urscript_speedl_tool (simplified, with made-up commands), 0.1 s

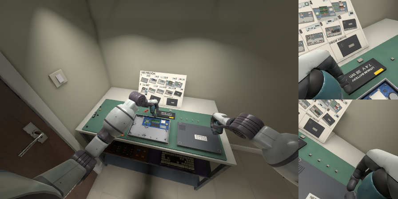R 394 578 388, 2 100 6, 22 -6 97, 0, tips 24 46 133, 27 71 135, 9 54 93. L 54 653 579, 27 95 -17, -44 -4 -90, 6, tips 21 -39 153, 24 -76 155, 9 -54 93. Base. Head 13 41. Camera 722, 0 65 76, 100 0 0

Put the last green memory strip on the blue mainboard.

right: speedl(in_tool([0.000, 0.000, 0.000, 0.00, 0.00, 0.00]), a=5)
right: rq_move(255)
right: set_thumb([0.000, 0.000, 0.000])
right: set_index([0.000, 0.000, 0.000])
right: set_middle([0.000, 0.000, 0.000])
left: speedl(in_tool([-0.066, -0.072, -0.027, -0.40, -0.09, 1.17]), a=5)
left: rq_move(243)
left: set_thumb([0.000, 0.000, 0.000])
left: set_index([0.000, 0.000, 0.000])
left: set_middle([0.000, 0.000, 0.000])
set_base([0.000, 0.000, 0.00])
set_head([0.00, 0.00])
